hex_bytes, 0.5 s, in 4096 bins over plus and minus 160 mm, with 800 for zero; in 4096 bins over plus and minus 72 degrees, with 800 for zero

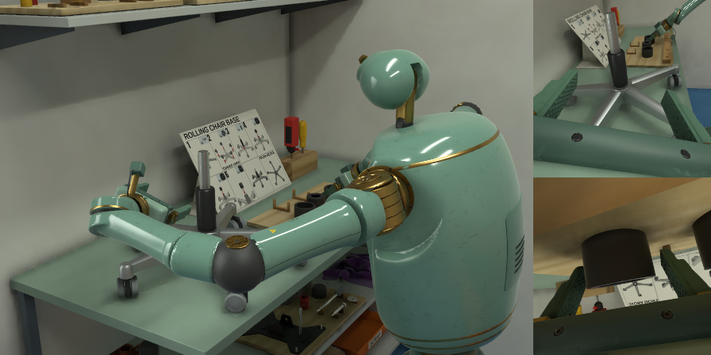R 208 704 2026, -57 62 54, -69 0 -73, 86. L -227 472 1327, 33 17 93, 86 34 -37, 100. Base. Camera 750, -1 31 95, 100 2 0

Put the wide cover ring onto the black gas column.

80480381580080080094680080080080080080016E800800800
